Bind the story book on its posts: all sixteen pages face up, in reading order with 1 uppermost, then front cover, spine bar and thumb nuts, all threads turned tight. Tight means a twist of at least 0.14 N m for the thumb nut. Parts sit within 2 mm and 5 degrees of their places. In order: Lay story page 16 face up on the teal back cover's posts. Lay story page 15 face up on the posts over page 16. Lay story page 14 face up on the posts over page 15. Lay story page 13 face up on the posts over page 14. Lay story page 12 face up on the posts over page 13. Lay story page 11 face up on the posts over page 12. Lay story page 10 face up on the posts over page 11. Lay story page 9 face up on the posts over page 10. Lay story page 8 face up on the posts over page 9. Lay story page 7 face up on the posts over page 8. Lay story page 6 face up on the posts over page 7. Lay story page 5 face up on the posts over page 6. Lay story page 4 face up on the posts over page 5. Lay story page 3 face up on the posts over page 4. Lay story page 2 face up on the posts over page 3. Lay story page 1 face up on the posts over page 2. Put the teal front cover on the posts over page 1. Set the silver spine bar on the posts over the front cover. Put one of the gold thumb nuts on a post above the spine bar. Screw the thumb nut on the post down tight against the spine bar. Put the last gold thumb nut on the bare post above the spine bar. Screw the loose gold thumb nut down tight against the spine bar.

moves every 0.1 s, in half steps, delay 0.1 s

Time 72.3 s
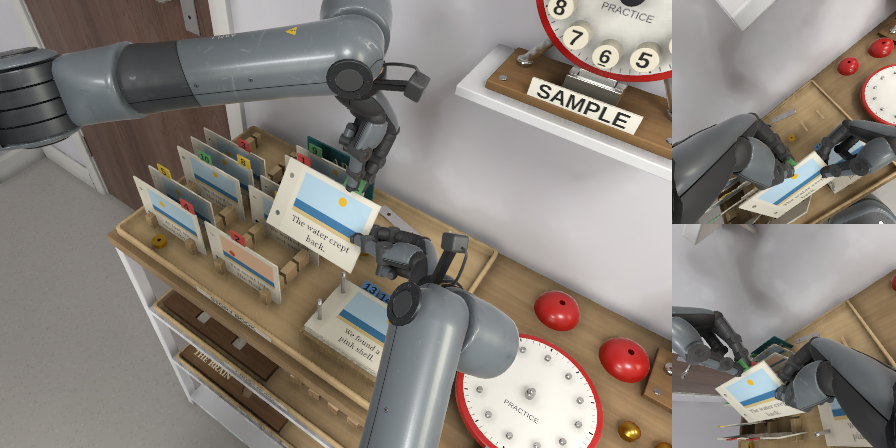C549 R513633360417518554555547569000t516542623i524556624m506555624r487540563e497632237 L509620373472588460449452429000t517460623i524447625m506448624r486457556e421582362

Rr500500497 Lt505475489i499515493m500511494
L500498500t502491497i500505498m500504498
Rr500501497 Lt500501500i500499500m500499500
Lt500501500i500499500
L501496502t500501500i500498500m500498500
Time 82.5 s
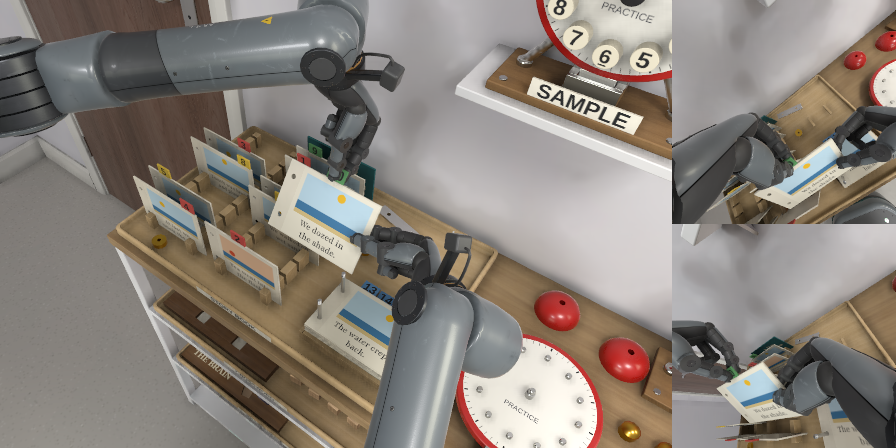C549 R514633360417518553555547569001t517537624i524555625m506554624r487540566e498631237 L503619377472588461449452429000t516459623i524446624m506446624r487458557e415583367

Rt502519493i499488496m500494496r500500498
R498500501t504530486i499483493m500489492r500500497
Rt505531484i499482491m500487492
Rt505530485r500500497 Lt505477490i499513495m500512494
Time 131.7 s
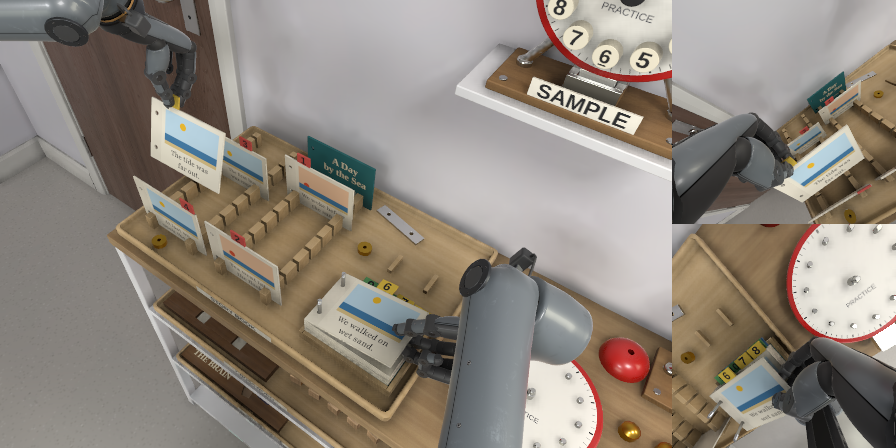C549 R529659339418541539538591485013t516532623i525562625m506561624r487540562e514611242 L442617411488598482444478420000t517459622i524446624m506447624r487459558e345575380

R518496487492498486500t500497500i500502500m500503500 L589506453490500507500
R514484492503498490500 L589506453490500507500
R508474497514496495500 L591504452490500507500
R506460501524494495500 L591506452490500507500
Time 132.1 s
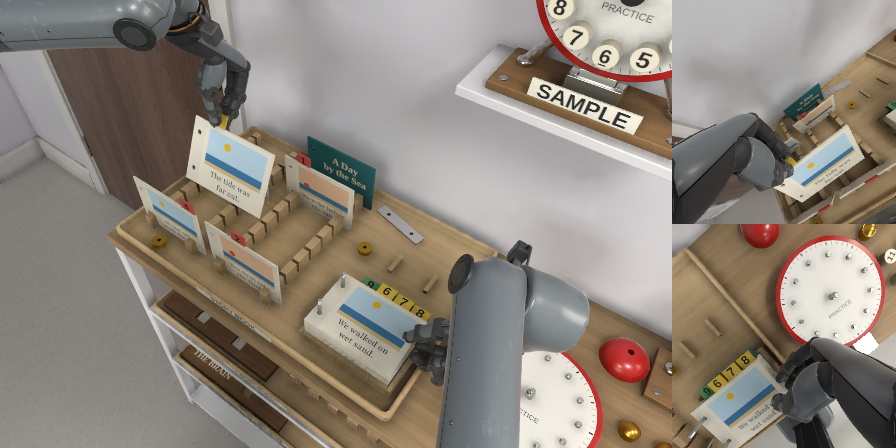C549 R533658336423552537549585482017t516530623i525564625m506564624r487540566e515609239 L464618399481594473446467423000t517459622i524446624m506447624r487458557e373581383

R507450503531494495500 L589506453490500507500e599496487
R505448504535492494500 L587504452490500507500
R503452508535492494500 L583504455489500505500
R496458515535492494500 L575504461491500504500
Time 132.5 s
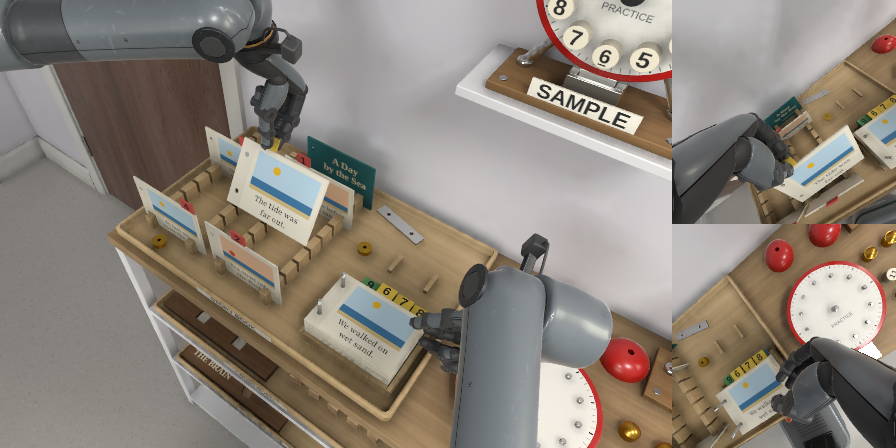C549 R534649337423547543553585502018t516529623i525564625m506564624r487540566e515610233 L481619390475591466448458426000t517459622i524446624m506447624r487458557e390580381

R488468521535492494500 L561504468494500505500
R478476528535492494500 L542504477
R473480534534492495500 L527502486498500501500
R470482537535492494500 L514500492
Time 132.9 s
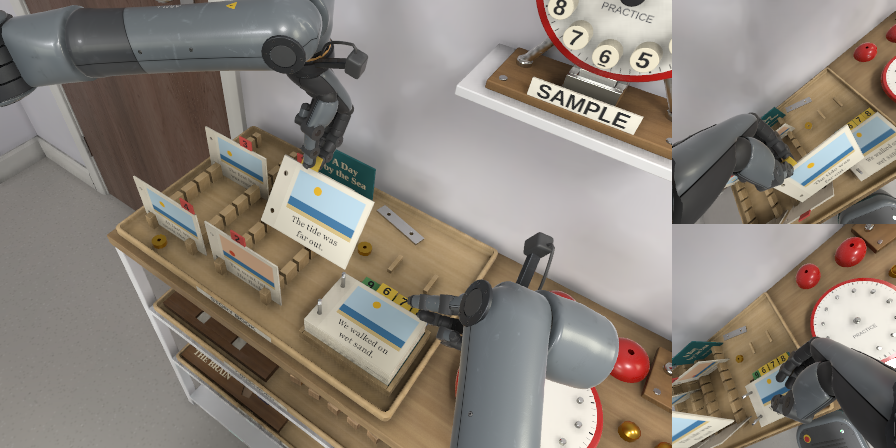C549 R532641341422539550556578527018t516529623i525564625m506564624r487540566e513613228 L495620382472588461449452428000t517459622i524446624m506447624r487458557e405579374

R470484537535492494500 L506500498499500498500
R471484535535494494500 L502500499
R473484534533494494500
R472484533533494494500
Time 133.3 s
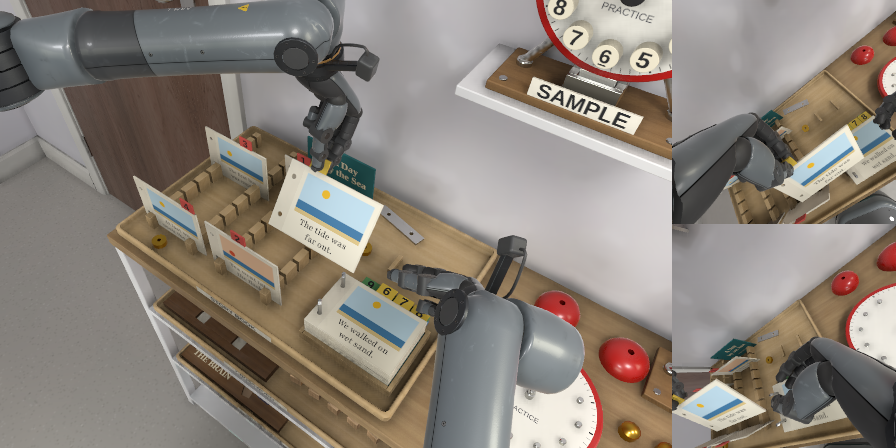C549 R526637350421529554558565550018t516529623i525564625m506564624r487540566e509619228 L497620381472588461449452429000t517459622i524446624m506447624r487458557e408579373

R476484532531494495500
R482490526525494497500
R486494518518496497500
R491496509
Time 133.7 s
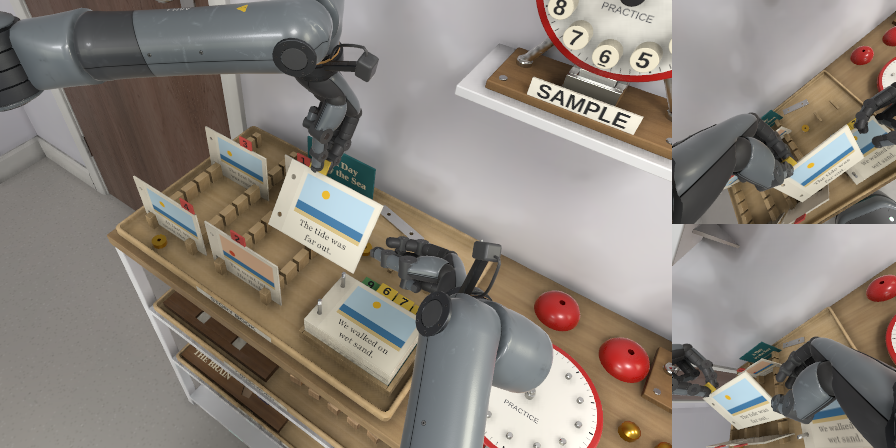C549 R521633356419520555557550565018t516529623i525564625m506564624r487540566e505624231 L497620381472588461449452429000t517459622i524446624m506447624r487458557e407579373

hold
hold
hold
R489502505502496503500
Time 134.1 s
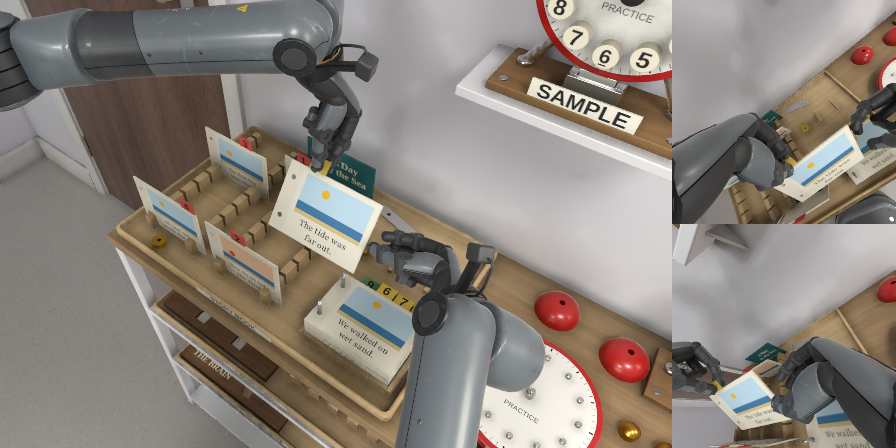C549 R520633357419519556557547567018t516529623i525564625m506564624r487540566e505625232 L497620381472588461449452429000t517459622i524446624m506447624r487458557e407579373

R479504508502494506500t500502500i500497500m500498500
R477502512t500504500i500495500m500496500 Lt506471486i499516493r500499499
R479500512t500504500m500496500e501498504
R483500510t500504500i500495500m500496500e500496503
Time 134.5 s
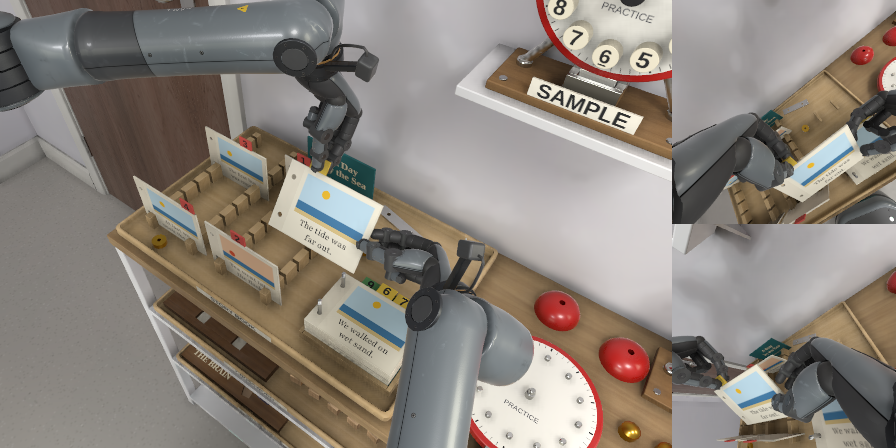C549 R516633359417516553554548569013t516532623i525561625m506562624r487540566e504626233 L497620381472588461449452429000t517459623i524446624m506447624r486457557e407579373

R487500507t500503500i500495500m500496500e500500503
R492500506t500503500i500495500m500496500
R495498504t500503500i499494500m500496500
Rt500504500m500495500
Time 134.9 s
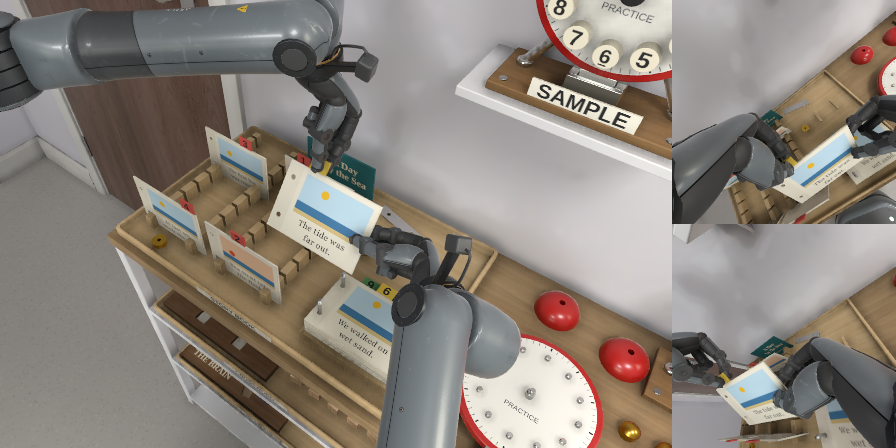C549 R514633361417516554554548569004t517536623i524556625m506557624r487540566e504626234 L497620381472588461449452429000t517459623i524446624m506447624r486457556e407579373

R497500500t500504500i500500499m500495500
Rt501500500i500497499m500501500
Rt502512496i499491497m500496498r500500499
Rt503523490i499484494m500491494r500500497
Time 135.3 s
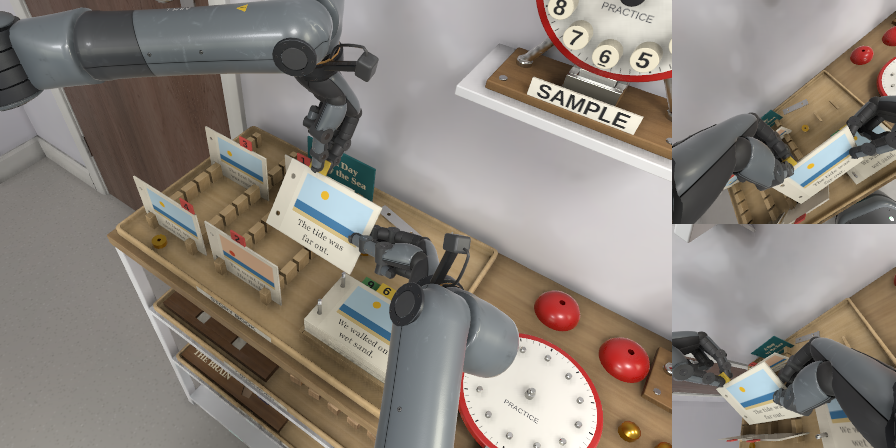C549 R513633361417516554554548569000t517538623i524554625m506554624r487540566e504626234 L497620381472588461449452429000t517459623i524446624m506447624r486457556e407579373

Rt504531485i498480491m500486492
Rt504529485m500488493r500500497 Lt504478490i499512495m500511494
Rt504529485i498480491m500487493r500500497 L500498500t501492497i500504498m500504498
Lt500501500i500499500m500499500
Rr500500497 L501498502t500501500i500499500
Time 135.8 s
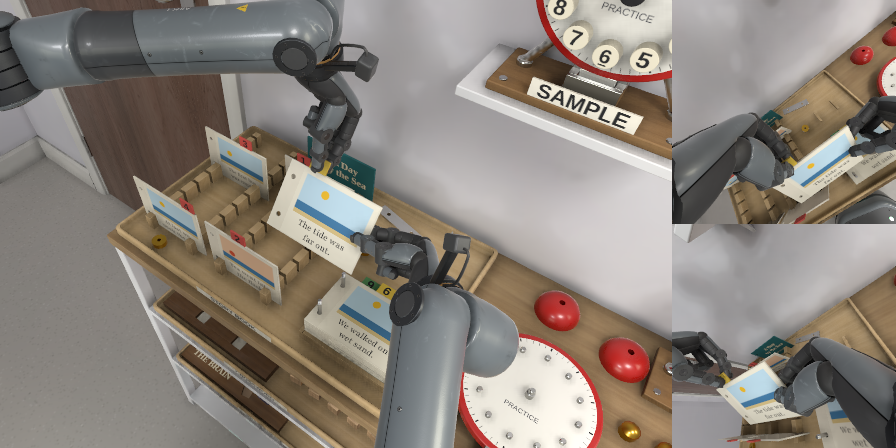C549 R513633361417516554554548569000t517540623i524553625m506552623r487541562e504626234 L497620381472588461449452429000t517460623i524445624m506446624r486457556e407579373

Rr500500497 L501496502t500501500i500498500m500498500
L504480509t500501500i500498500m500498500
Rr500501498 L503466515t500505500i500495500m500495500r500501502
R504502495495500504500 L477476516508500494500t500506500m500495500r500501505
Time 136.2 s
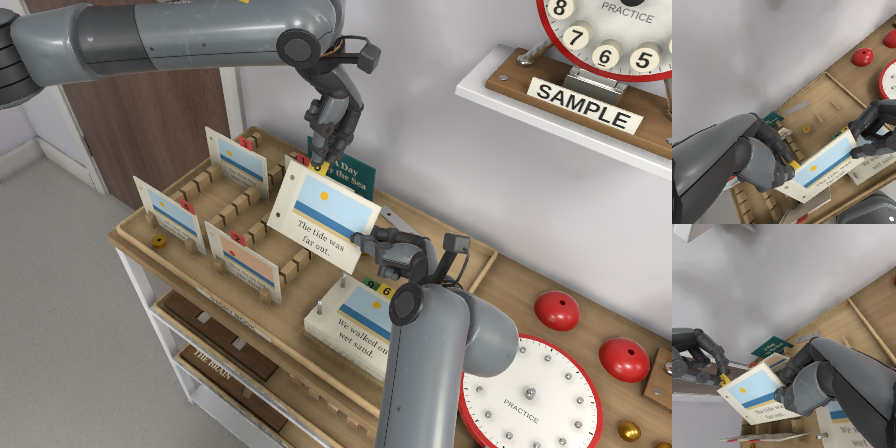C549 R513633361417516554554548569000t516540623i524553625m506552623r487541559e504626234 L498617383472588461449452429003t517462623i524443624m506444624r486457556e408578373

R509502489487500507500 L445498515516500488500t500505500r500501505
R511502485480502510500r500501499 L418518512521498485500t500502500r500501505e386522548
R513504481475502510500 L403532509524498482500r500501505e372522541
R515508477472502513500 L398538502524500482500r500501505
